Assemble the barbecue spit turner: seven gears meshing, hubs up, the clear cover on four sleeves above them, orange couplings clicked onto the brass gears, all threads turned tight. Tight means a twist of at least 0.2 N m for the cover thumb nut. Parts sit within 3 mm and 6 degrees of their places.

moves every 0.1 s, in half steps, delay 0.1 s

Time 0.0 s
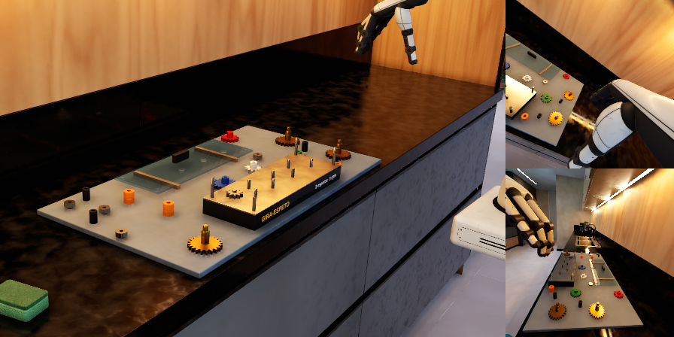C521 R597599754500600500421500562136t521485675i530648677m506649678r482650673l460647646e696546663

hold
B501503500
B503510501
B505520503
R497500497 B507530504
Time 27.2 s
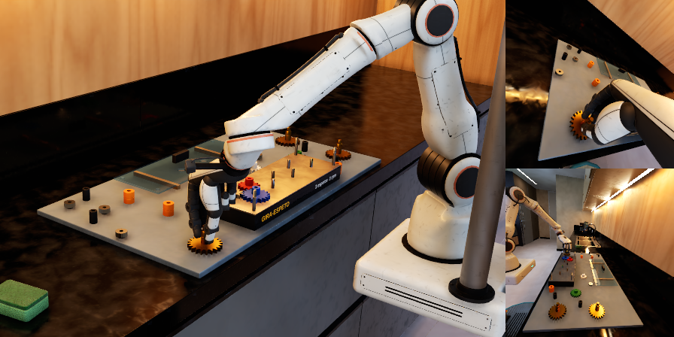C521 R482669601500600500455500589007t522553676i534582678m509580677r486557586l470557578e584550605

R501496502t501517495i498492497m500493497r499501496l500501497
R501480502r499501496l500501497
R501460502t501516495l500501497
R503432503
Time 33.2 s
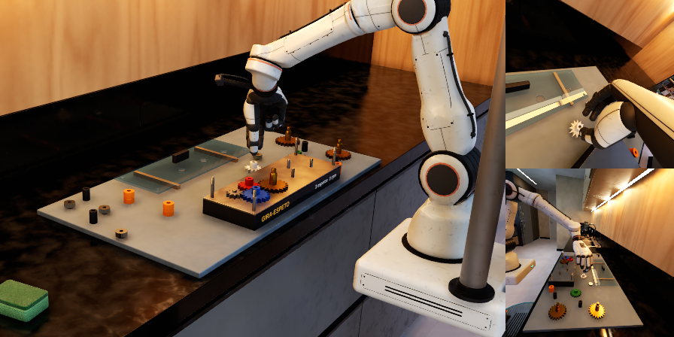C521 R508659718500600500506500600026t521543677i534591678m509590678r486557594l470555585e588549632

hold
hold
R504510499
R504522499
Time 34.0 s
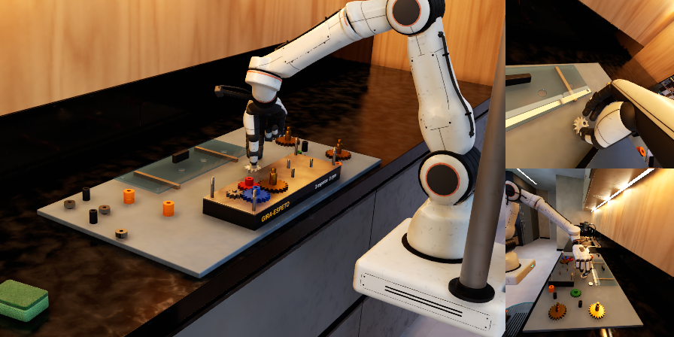C521 R508668718500600500506500600026t521543677i534591678m509590678r486557594l470555585e585551634

R504516499
hold
hold
Rt500503500i500497500m500497500
Rt500506500i500495500m500495500
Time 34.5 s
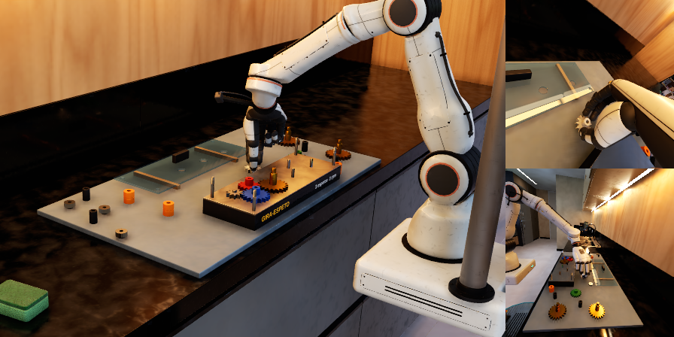C521 R508670718500600500506500600026t521543677i534591678m509590678r486557594l470555585e584551635

Rm500495500
Rt500505500i499495500m500495500
Rt500505500i500495500m500495500
Rt500505500i500495500m500495500
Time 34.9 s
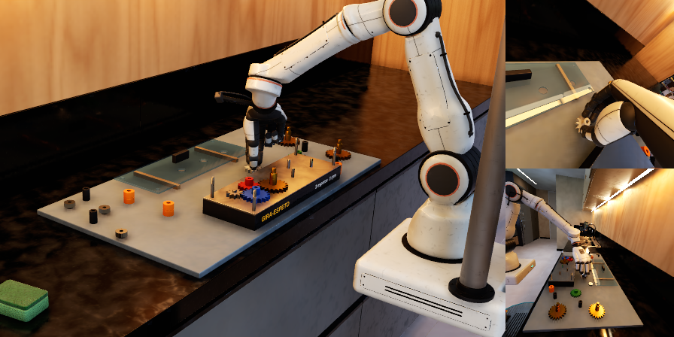C521 R508670718500600500506500600014t522549677i534585678m509584678r486557594l470555585e584551635

Rt500501500i500499500m500499500
Rt500505498i499498499m500498499r500500499l500501499
Rt501510496i499496498m500497497r500500496l501500496
Rt501512496i499494498m500495497l501501496
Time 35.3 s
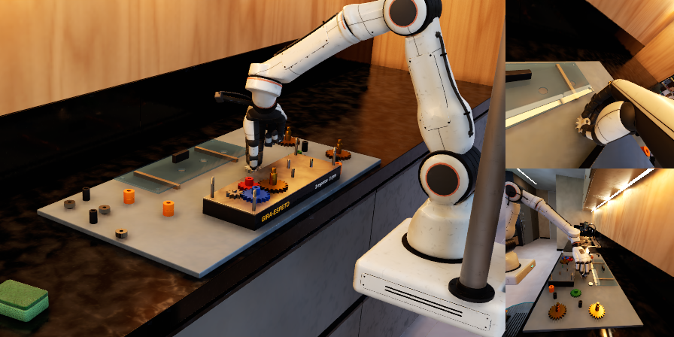C521 R508670718500600500506500600011t521551677i534583678m509582678r486557593l470556584e584551635

Rr500500496l501501496
Rr500500496l501501496
Rr500501496
Rr500501496l501501497
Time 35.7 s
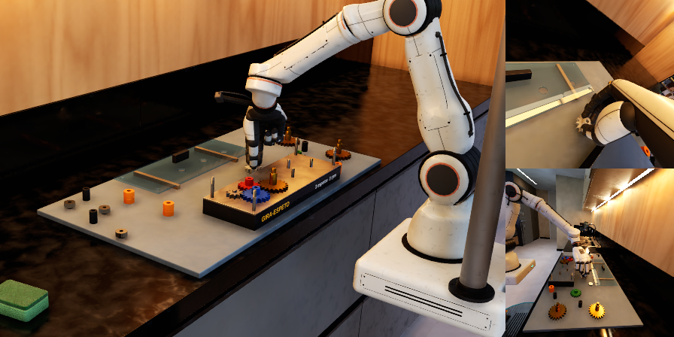C521 R508670718500600500506500600010t522552676i534583678m509582677r486557587l470556578e584551635

Rr500501496l500501497
R502496499
R502482499i498494498r500501496l500501497
R503464497
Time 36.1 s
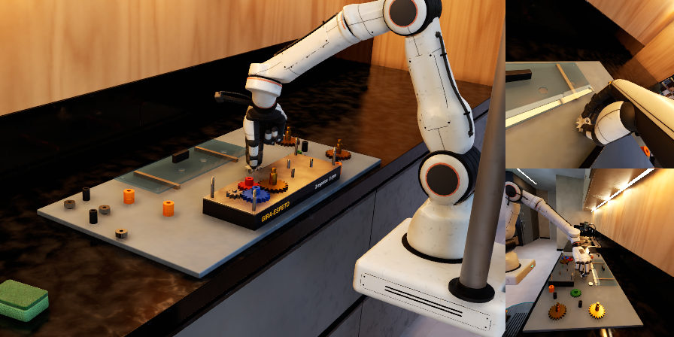C521 R508669718500600500506500600010t522552676i534583678m509582677r486558583l470558575e585551634

R507444480502494499500
R513434461502486499500r499502498l500501498
R522438434500466500500
R530448411498444501500
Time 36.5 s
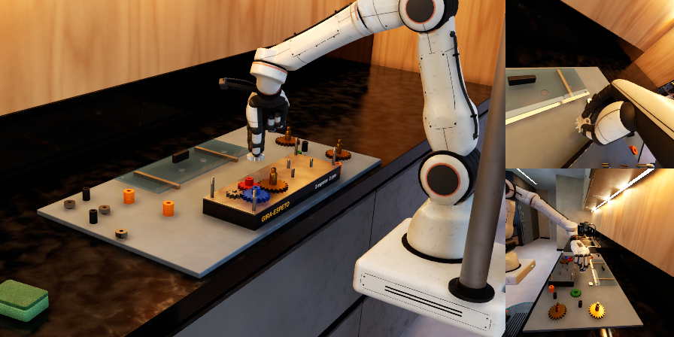C521 R510656710500600501493499600010t522552676i533583678m509582677r486560580l469559572e596547626

R535456396498436501500
R532460395498438501500
R528466406497446499500
R525472420497454499500
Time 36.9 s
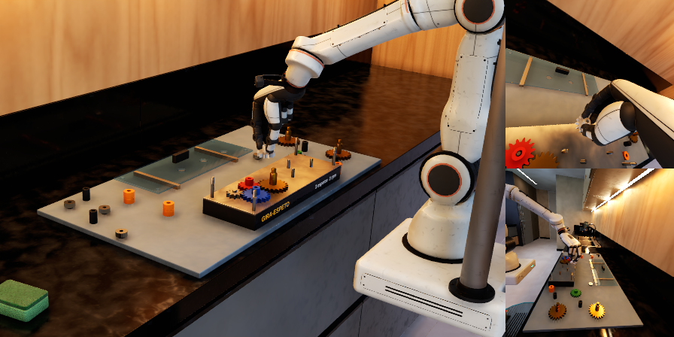C521 R517647688500600502451498587010t522552676i533583678m509582677r486560580l469559572e620545611

R519490439496464500500
R514508458496472500500
R508524476496484500500
R504532488
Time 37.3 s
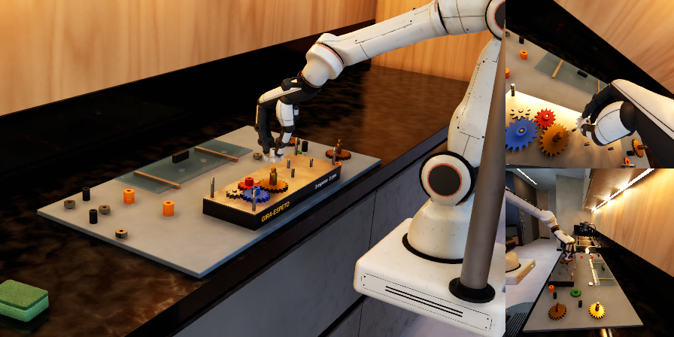C521 R520648678500600502434499575010t522552676i533583678m509582677r486560580l469559572e628546606

R503524497
R502508499
hold
hold
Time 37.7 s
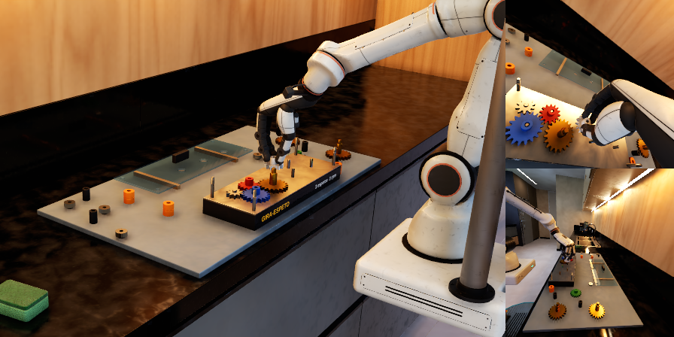C521 R520651678500600500434500575010t522552676i533583678m509582677r486560580l469559572e628546607

hold
hold
R501500502
hold
R501500502
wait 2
R503508501498498505500
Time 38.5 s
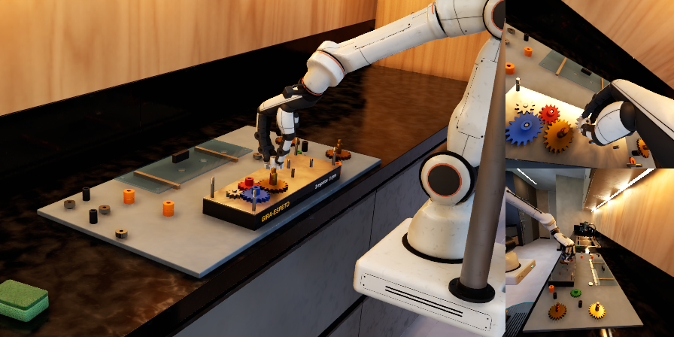C521 R520651678500600500434500575010t522552676i533583678m509582677r486560580l469559572e627546607

R505514502495496510500
R505518502
R503520501
R500528500
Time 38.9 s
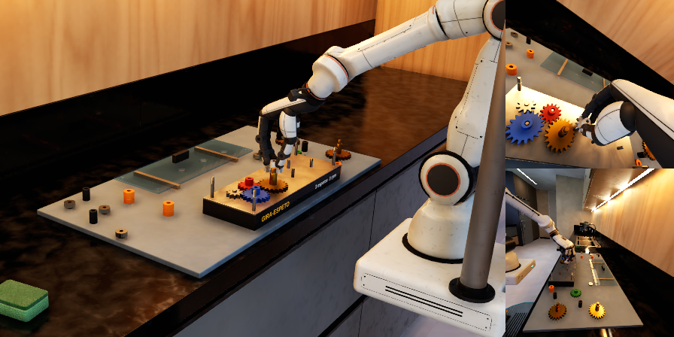C521 R520655678496600498432498574010t522552676i533583678m509582677r486560580l469559572e627546606

R502532499
R502522499
hold
hold
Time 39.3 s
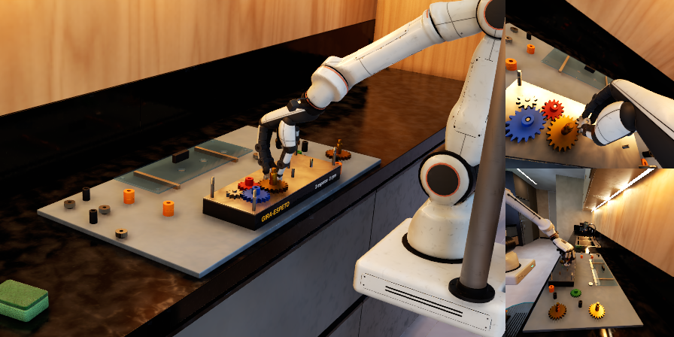C521 R520659678496600498432498574010t522551676i533583678m509582677r486560580l469559572e625546608

R501502502t501508498i499495498m500497499r500501499
Rt500503500i500498500m500499500
R501498502t500499500i500501500m500501500r500499500
R503492501t500499500i500502500m500502500r500499500
R503478501t500498500i500502500m500502500
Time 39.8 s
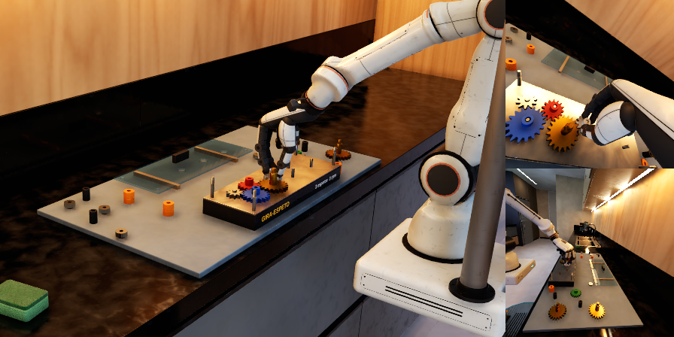C521 R520659678496600498432498574012t521550677i534584678m509583677r486560580l469559572e625546608

R504462505t500498500i500503500m500503500
R512450519t500494500i500506500m500506500r500500502l500499502
R522448534498504501500t500498500i500501500m500502500r500500505
R532464550497516499500t500497500i500502500m500503501r500499505l501497507
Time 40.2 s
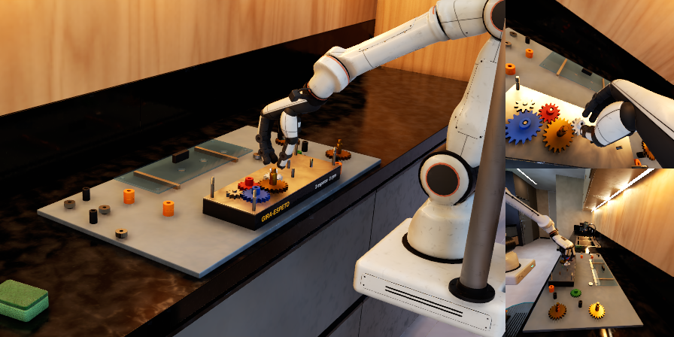C521 R522651681495600498433498574021t521546677i534589678m509587677r486559581l469559573e628547604

R538486560499528496500r500498509l501499504
R549500577500534496500i500501500l501498508
R563502596500538496500t500499500m500501500r500499506
R570502608503540497500l501499506
